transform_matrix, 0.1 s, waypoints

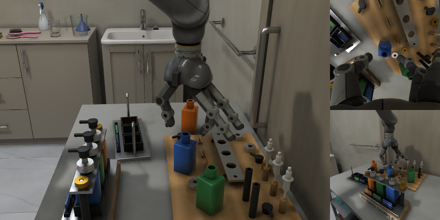R 632 217 148, 0 0 -100, 96 -29 0, 68, tips 0 -47 176, 30 125 157, 0 45 178, -30 125 157. Camera 748 -539 537, -20 89 -42, 98 22 0
matrix: 0.290 0.957 0.003 0.632 0.957 -0.290 0.002 0.217 0.003 0.002 -1.000 0.148; gripper: 0.068; thumb: 0.000 -0.047 0.176; index: 0.030 0.125 0.157; middle: 0.000 0.045 0.178; ring: -0.030 0.125 0.157

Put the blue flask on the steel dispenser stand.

matrix: 0.292 0.957 -0.002 0.632 0.957 -0.292 -0.004 0.217 -0.005 0.000 -1.000 0.097; gripper: 0.053; thumb: 0.000 -0.039 0.176; index: 0.030 0.124 0.157; middle: 0.000 0.036 0.178
